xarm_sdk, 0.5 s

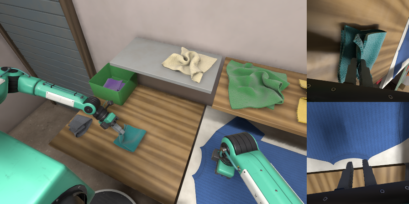R 424 -461 168, 9 -1 -100, -100 -1 -9, 20. L 461 18 44, -1 -69 -72, -1 -72 69, 7. Base. Camera 119 -328 808, 60 27 -75, 41 -91 -1
right.set_servo_cartesian([424.3, -461.0, 167.5, -174.9, -0.3, -89.6])
right.set_gripper_position(156)
left.set_servo_cartesian([460.7, 17.7, 44.4, 136.0, 0.0, -1.0])
left.set_gripper_position(52)
base.move(0.0, 0.0, 0.0)

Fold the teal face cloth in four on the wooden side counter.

right.set_servo_cartesian([424.5, -461.2, 167.7, -174.9, -0.3, -89.6])
left.set_servo_cartesian([461.2, 20.8, 40.9, 135.4, -0.1, -0.9])
left.set_gripper_position(58)
base.move(-0.2, -0.1, 0.0)
